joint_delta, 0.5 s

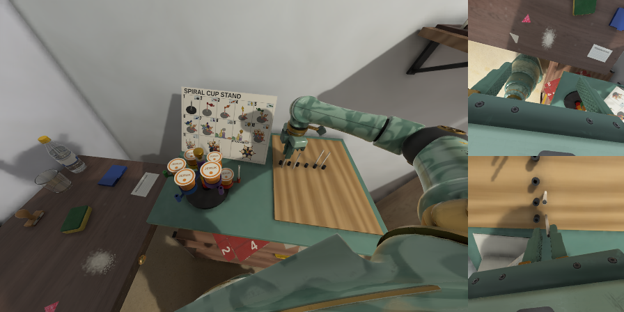R joints 59 64 -64 98 107 -104 -13, 452 -388 102, 0 0 -100, -97 25 -1, 15. L joints 112 78 -83 116 -130 141 -131, 361 387 347, 0 0 -100, 89 -45 0, 110. Torso joints 382. Base. Camera 124 -28 577, 62 -24 -75, -36 -93 0

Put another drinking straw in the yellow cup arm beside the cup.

R500499500500500500500494 B500500500
